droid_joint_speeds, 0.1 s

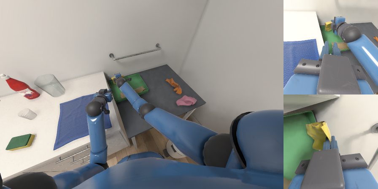R joints -26 47 42 -27 -25 -61, 827 95 904, 89 22 -40, 39 10 92, 6. L joints -9 3 137 -1 -77 1, 561 142 1008, 88 -12 -47, -14 -99 0, 16. Torso joints 593. Base. Head -10 52. Camera 104 -13 1511, 60 -11 -79, -17 -98 0

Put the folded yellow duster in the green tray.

[-0.01, 0.10, -0.33, -0.05, 0.08, 0.15, 0.96, -0.01, 0.00, 0.00, -0.01, 0.00, 0.00, 0.83, 0.000, 0.000, 0.000, 0.00, 0.00, 0.00]
